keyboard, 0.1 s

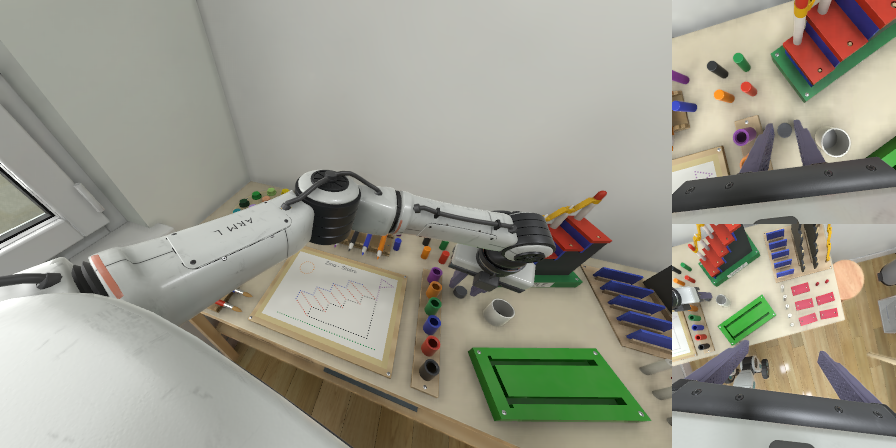R 492 169 -56, 12 98 13, 72 0 -69, 128. L 317 492 299, 14 96 26, 88 0 -47, 37. Base. Head 29 43. Camera 1276, 0 68 73, 100 0 0

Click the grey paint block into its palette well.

L> f2
